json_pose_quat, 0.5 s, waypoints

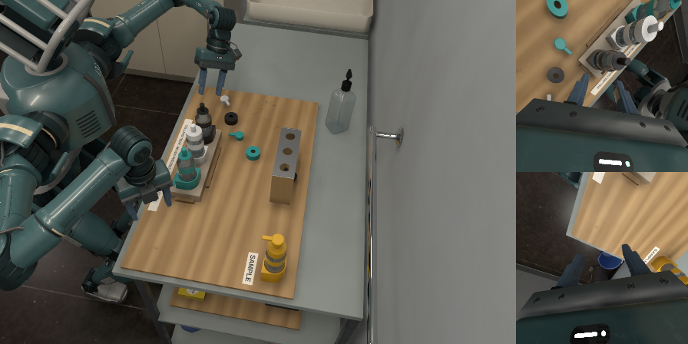R 369 -269 205, 1 1 -100, 77 64 1, 70. L 391 181 184, -11 -43 -89, -79 -51 34, 46. Base. Camera 681 -761 1004, -9 63 -78, 98 18 3
{"right": {"position": [0.369, -0.269, 0.205], "rotation": [0.002, 0.425, 0.905, 0.004], "gripper": 0.070}, "left": {"position": [0.391, 0.181, 0.184], "rotation": [0.224, 0.867, -0.443, 0.050], "gripper": 0.046}, "base": [0.000, 0.000, 0.000]}

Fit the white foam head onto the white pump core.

{"left": {"position": [0.393, 0.217, 0.160], "rotation": [0.177, 0.974, -0.143, -0.016]}, "base": [0.000, 0.000, -0.001]}
